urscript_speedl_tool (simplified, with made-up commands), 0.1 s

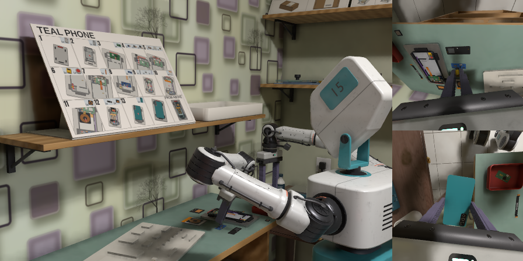R 328 486 1817, 0 100 0, -74 0 -67, 78. L 94 504 1457, -25 87 42, -49 26 -83, 12. Base. Camera 541, 0 13 99, 100 -1 0

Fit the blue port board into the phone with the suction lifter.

right: speedl(in_tool([0.000, 0.000, 0.000, 0.00, 0.00, 0.00]), a=5)
right: rq_move(118)
left: speedl(in_tool([-0.062, -0.133, 0.009, -0.21, -0.03, 0.11]), a=5)
left: rq_move(255)
set_base([0.000, 0.000, 0.00])
